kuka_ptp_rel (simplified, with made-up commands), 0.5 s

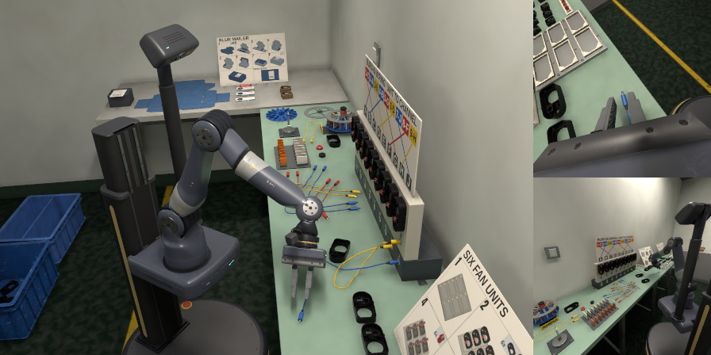R joints -8 33 87 -48 61 104, 554 -78 69, 22 -62 -75, -94 -33 0, 23. Torso joints 355. Base. Camera 1049 -874 956, -51 70 -49, 83 56 -6

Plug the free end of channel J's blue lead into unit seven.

PTP_REL {A1 0.39, A2 1.24, A3 0.34, A4 -0.75, A5 -1.28, A6 1.10}
